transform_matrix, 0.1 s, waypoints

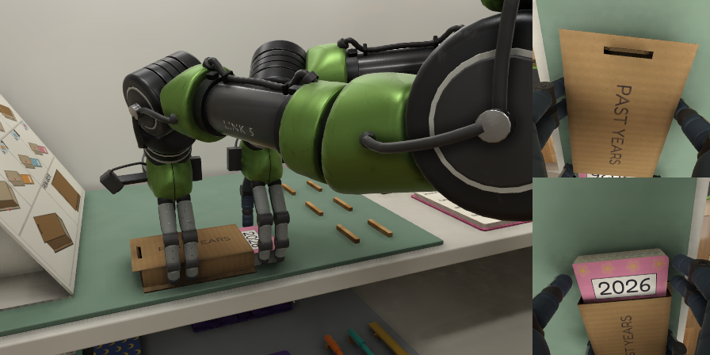R 484 215 35, 0 4 -100, -99 15 1, 100, tips 0 -59 145, 12 58 147, -12 58 147. L 500 336 28, -1 0 -100, 99 -13 0, 93, tips 0 55 145, 12 -55 146, -12 -55 146. Base. Camera -37 465 300, 85 -43 -29, -46 -89 -2
right matrix: -0.149 -0.989 -0.001 0.484 -0.988 0.149 0.036 0.215 -0.035 0.007 -0.999 0.035; gripper: 0.100; thumb: 0.000 -0.059 0.145; index: 0.012 0.058 0.147; middle: -0.012 0.058 0.147
left matrix: 0.131 0.991 -0.005 0.500 0.991 -0.131 0.000 0.336 -0.001 -0.005 -1.000 0.028; gripper: 0.093; thumb: 0.000 0.055 0.145; index: 0.012 -0.055 0.146; middle: -0.012 -0.055 0.146
base: 0.000 0.000 0.000

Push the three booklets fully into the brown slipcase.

right matrix: -0.218 -0.976 0.009 0.476 -0.960 0.216 0.180 0.196 -0.177 0.031 -0.984 0.036; thumb: 0.000 -0.060 0.145; index: 0.012 0.058 0.146
left matrix: 0.131 0.991 0.004 0.500 0.991 -0.131 0.002 0.335 0.002 0.004 -1.000 0.028; gripper: 0.079; thumb: 0.000 0.043 0.146; index: 0.012 -0.044 0.147; middle: -0.012 -0.044 0.147
